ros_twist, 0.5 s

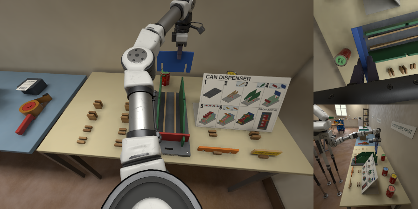R 880 -181 313, 0 -2 -100, -98 18 0, 9. Base. Head -5 48. Camera 249 -7 650, 67 -6 -74, -9 -100 0

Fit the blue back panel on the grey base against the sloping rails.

twist: {linear: {x: 0.002, y: 0.001, z: -0.059}, angular: {x: 0.00, y: 0.00, z: 0.00}}
gripper: {position: 0.000}
cmd_vel: {linear: {x: 0.000, y: 0.000}, angular: {z: 0.000}}
head: {pan: 0.00, tilt: 0.00}
